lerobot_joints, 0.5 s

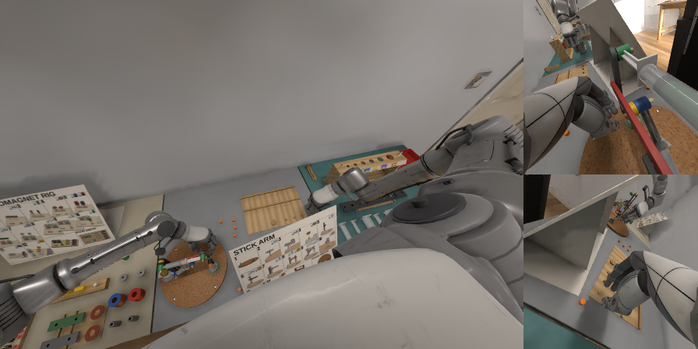R joints 31 81 -99 96 -2 22 27, 367 -421 100, 8 1 -100, 16 99 2, 20, tips 16 33 134, 25 69 136, 7 69 135, -11 44 71. L joints 39 43 -76 104 88 -52 -41, 388 99 92, -31 5 -95, 16 99 0, 11, tips 16 -37 134, 25 -64 135, 7 -64 135, -11 -65 131. Torso joints 944. Base. Head -24 52. Camera 123 -33 855, 56 -25 -79, -41 -91 0
{"right_j1.pos": 31.1, "right_j2.pos": 80.9, "right_j3.pos": -98.9, "right_j4.pos": 95.7, "right_j5.pos": -2.1, "right_j6.pos": 22.2, "right_j7.pos": 27.4, "right_grip.pos": 19, "right_thumb_x.pos": 15.7, "right_thumb_y.pos": 32.9, "right_thumb_z.pos": 134.0, "right_index_x.pos": 25.3, "right_index_y.pos": 69.0, "right_index_z.pos": 135.6, "right_middle_x.pos": 6.7, "right_middle_y.pos": 68.7, "right_middle_z.pos": 135.1, "right_ring_x.pos": -10.7, "right_ring_y.pos": 43.7, "right_ring_z.pos": 71.2, "left_j1.pos": 38.6, "left_j2.pos": 43.1, "left_j3.pos": -75.6, "left_j4.pos": 103.8, "left_j5.pos": 88.3, "left_j6.pos": -52.2, "left_j7.pos": -40.9, "left_grip.pos": 11, "left_thumb_x.pos": 16.3, "left_thumb_y.pos": -37.2, "left_thumb_z.pos": 134.3, "left_index_x.pos": 24.6, "left_index_y.pos": -64.4, "left_index_z.pos": 135.4, "left_middle_x.pos": 6.7, "left_middle_y.pos": -64.1, "left_middle_z.pos": 135.3, "left_ring_x.pos": -11.2, "left_ring_y.pos": -64.8, "left_ring_z.pos": 131.4, "t1.pos": 943.9, "forward.pos": 0.0, "left.pos": 0.0, "turn_left.pos": 0.0, "pan.pos": -24.1, "tilt.pos": 52.0}

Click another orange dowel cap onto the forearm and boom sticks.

{"right_j1.pos": 29.7, "right_j2.pos": 74.5, "right_j3.pos": -101.6, "right_j4.pos": 86.5, "right_j5.pos": -0.6, "right_j6.pos": 25.1, "right_j7.pos": 29.0, "right_grip.pos": 19, "right_thumb_x.pos": 15.5, "right_thumb_y.pos": 32.7, "right_thumb_z.pos": 134.0, "right_index_x.pos": 25.3, "right_index_y.pos": 68.5, "right_index_z.pos": 134.9, "right_middle_x.pos": 6.7, "right_middle_y.pos": 68.8, "right_middle_z.pos": 135.2, "right_ring_x.pos": -10.6, "right_ring_y.pos": 43.7, "right_ring_z.pos": 71.3, "left_j1.pos": 38.5, "left_j2.pos": 43.1, "left_j3.pos": -75.6, "left_j4.pos": 103.8, "left_j5.pos": 88.3, "left_j6.pos": -52.2, "left_j7.pos": -40.9, "left_grip.pos": 11, "left_thumb_x.pos": 16.7, "left_thumb_y.pos": -37.1, "left_thumb_z.pos": 134.3, "left_index_x.pos": 24.6, "left_index_y.pos": -64.2, "left_index_z.pos": 135.3, "left_middle_x.pos": 6.9, "left_middle_y.pos": -64.2, "left_middle_z.pos": 135.0, "left_ring_x.pos": -11.2, "left_ring_y.pos": -65.2, "left_ring_z.pos": 131.4, "t1.pos": 944.0, "forward.pos": 0.1, "left.pos": -0.2, "turn_left.pos": 0.0, "pan.pos": -24.1, "tilt.pos": 52.0}
